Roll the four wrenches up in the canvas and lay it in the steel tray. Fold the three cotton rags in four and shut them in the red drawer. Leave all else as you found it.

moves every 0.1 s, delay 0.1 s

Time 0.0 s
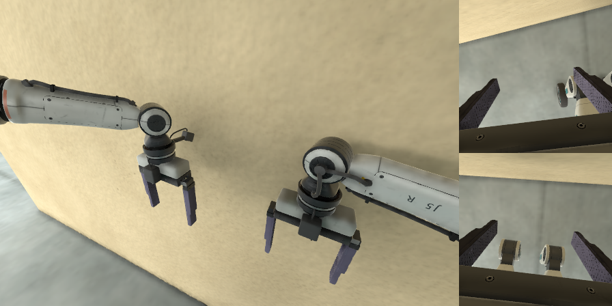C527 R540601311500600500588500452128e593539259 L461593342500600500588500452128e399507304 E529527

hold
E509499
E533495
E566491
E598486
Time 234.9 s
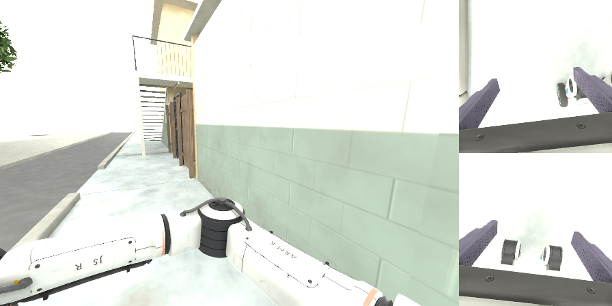C510 R431608288500600500571500571128e495546328 L379600221500600500571500570128e395514155 E455510

B572498470
B570498470
B569498471
L500500500 B567498472
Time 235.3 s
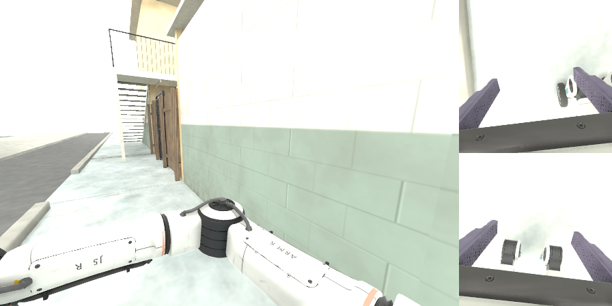C510 R431608288500600500571500571128e496546325 L379600221500600500571500570128e399514151 E455510

B564498473
B562498473
B559499475
B556499476
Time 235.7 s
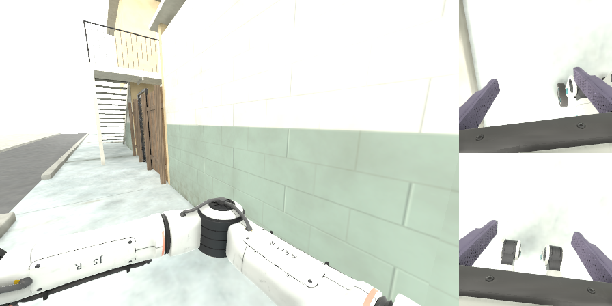C510 R431608288500600500571500571128e495546327 L379600221500600500571500570128e396514154 E455510

B553499478
B550499479
B547499480
B543499482
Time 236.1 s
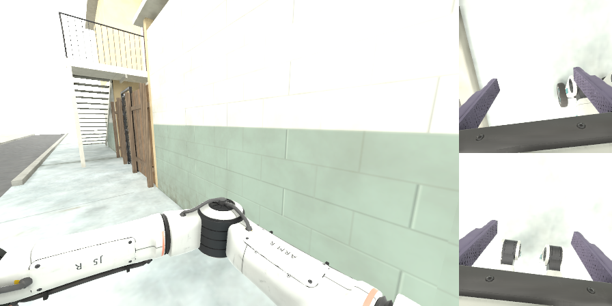C510 R431608288500600500571500571128e496546326 L379600221500600500571500570128e397514154 E455510

L500500499 B538499484
B534500485
B530500487
B526500489
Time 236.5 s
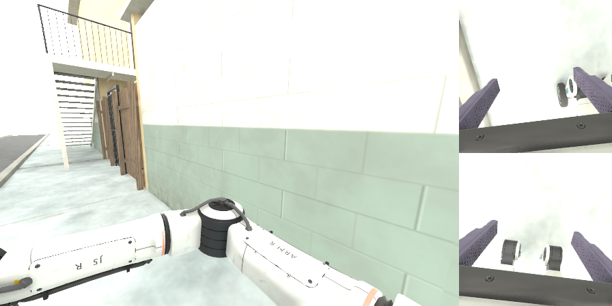C510 R431608288500600500571500571128e496546326 L379600221500600500571500570128e397514152 E455510

B522500491
B517500493
B512500495
B508500497
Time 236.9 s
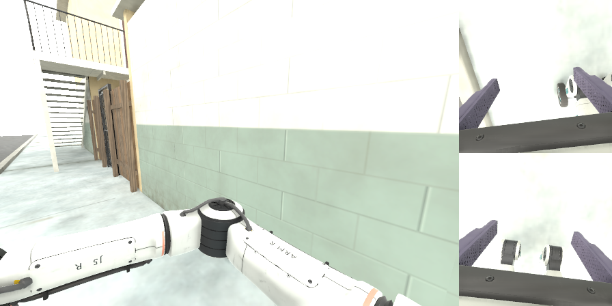C510 R431608288500600500571500571128e496546325 L379600221500600500571500570128e398514151 E455510

hold
B503500500
B506500500
B511500500
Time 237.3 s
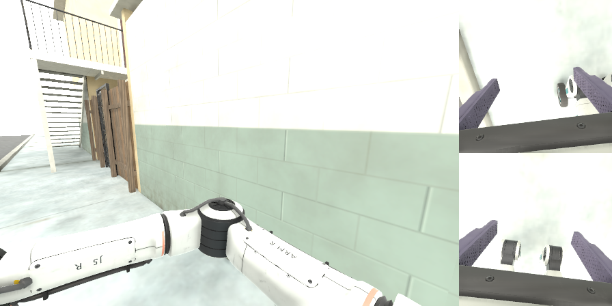C510 R431608288500600500571500571128e496546325 L379600221500600500571500570128e399514151 E455510

B516500499
B521500499
B526500500
B531500500
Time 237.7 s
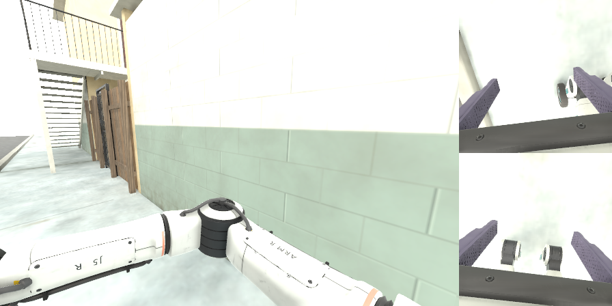C510 R431608288500600500571500571128e495546326 L379600221500600500571500570128e398514152 E455510

B535500500
B538500500
B542500500
B547500500
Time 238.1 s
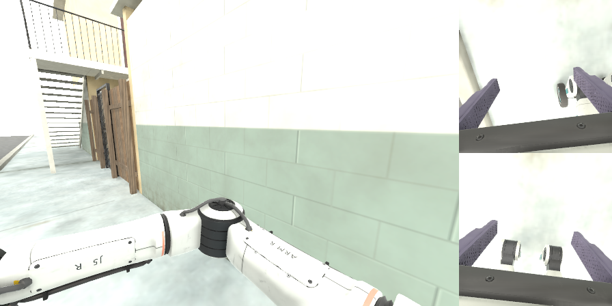C510 R431608288500600500571500571128e494546326 L379600221500600500571500570128e397514153 E455510

B551500500
B554500500
B556500500
B559500500
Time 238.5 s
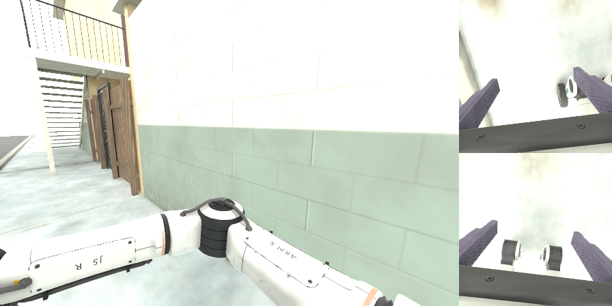C510 R431608288500600500571500571128e496546325 L379600221500600500571500570128e399514151 E455510

B563500499
B566500499
B567500500
B569500500
